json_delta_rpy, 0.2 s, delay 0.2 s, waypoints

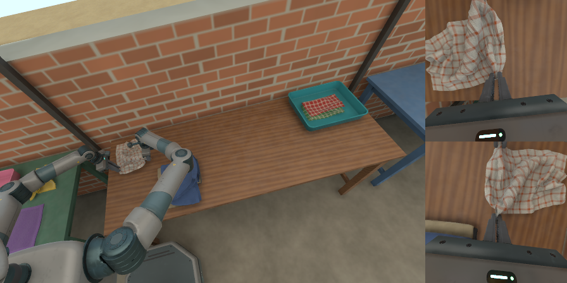R 695 -173 73, 2 25 -97, 100 -1 2, 4. L 678 39 68, 3 -18 -98, -100 -8 -2, 11. Base. Camera -70 -568 1198, 56 -4 -83, -23 -97 -11

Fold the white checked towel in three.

{"right": {"position": {"x": -3.2, "y": -2.0, "z": 30.2}, "rotation": {"roll": -1.0, "pitch": -2.0, "yaw": -0.4}}, "left": {"position": {"x": 3.6, "y": 3.0, "z": 34.5}, "rotation": {"roll": -0.2, "pitch": -1.9, "yaw": -0.8}, "grip": 0.05}, "base": {"forward": 0.0, "left": 0.2, "turn_left": 0.0}}
